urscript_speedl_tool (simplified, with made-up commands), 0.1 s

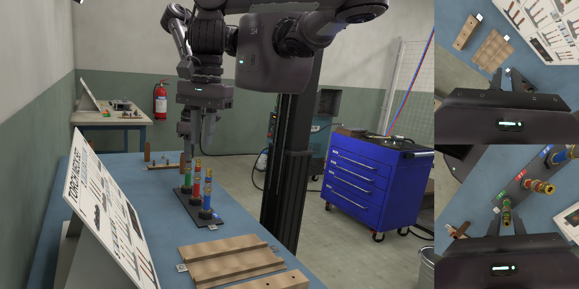R -73 292 939, 0 100 0, -25 0 -97, 26. L -22 148 598, 0 100 0, -88 0 47, 20. Base. Camera 434, 2 25 97, 100 -8 0

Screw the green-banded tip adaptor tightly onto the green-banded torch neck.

right: speedl(in_tool([0.000, 0.000, 0.000, 0.00, 0.00, 0.00]), a=5)
right: rq_move(254)
left: speedl(in_tool([0.000, 0.000, 0.000, 0.00, 0.00, 0.00]), a=5)
left: rq_move(209)
set_base([0.000, 0.000, 0.00])
